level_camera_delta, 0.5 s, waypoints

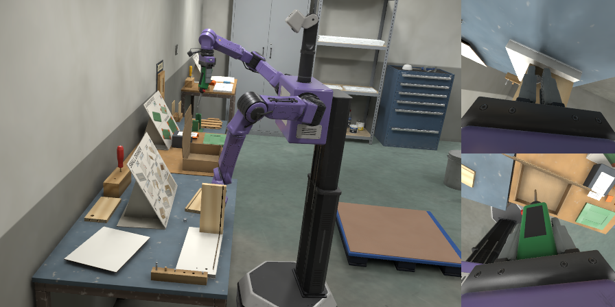R -99 412 2296, 1 100 -1, -45 2 89, 46. L -33 835 1545, -24 69 -69, 96 26 -7, 13. Base. Camera 878, 2 33 94, 100 -7 0

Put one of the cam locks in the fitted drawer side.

R498499496500500500490 L501509496502499499487 B500500500
